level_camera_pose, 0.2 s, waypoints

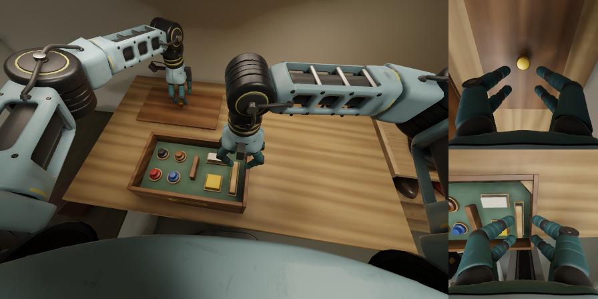R 40 392 203, 2 100 1, 99 -2 -15, 26, tips 19 -21 131, 19 21 131, -19 21 131, -19 -21 131. L -158 479 513, 0 100 0, 15 1 99, 39, tips 19 28 131, 19 -28 131, -19 -28 131, -19 28 131. Base. Camera 1352, 0 87 50, 100 0 0
R510598301502600501599498485026t500500500i500500500m500500500r500500500 L460620378500600500515501599039t500500500i500500500m500500500r500500500 B500500500

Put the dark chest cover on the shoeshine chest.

R527597299502600500599498485026t500501500 L461623379500600500515500599040
